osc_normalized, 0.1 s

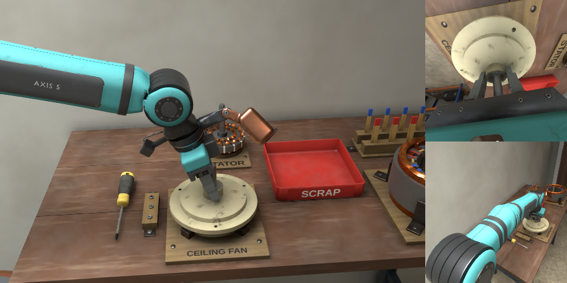R 621 267 88, 30 15 -94, -43 90 0, 41. Camera 841 -394 639, -26 80 -53, 95 30 -3

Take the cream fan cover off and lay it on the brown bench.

[0.001, 0.001, 0.037, 0.000, 0.000, 0.000, 0.43]
